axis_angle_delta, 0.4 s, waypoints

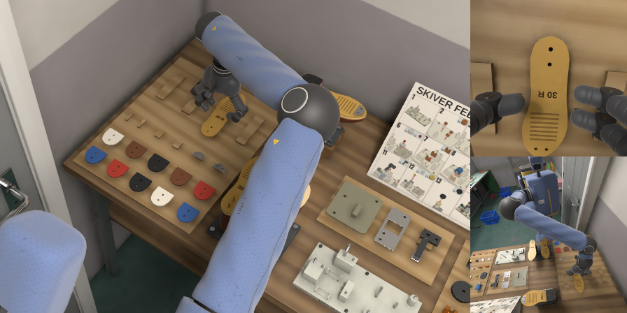R 934 -68 54, 1 0 -100, 28 96 1, 52, tips 0 -38 161, 15 37 163, -15 37 163. Base. Camera -167 -329 1384, 58 10 -81, 28 -96 8

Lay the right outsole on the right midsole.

position: -0.2 0.0 -3.4; rotation: -0.40 0.92 0.01 0.7; gripper: 5.1; thumb: 0.0 0.1 0.0; index: 0.0 -0.1 -0.1; middle: 0.0 -0.1 -0.1
base: 0.0 0.0 0.0
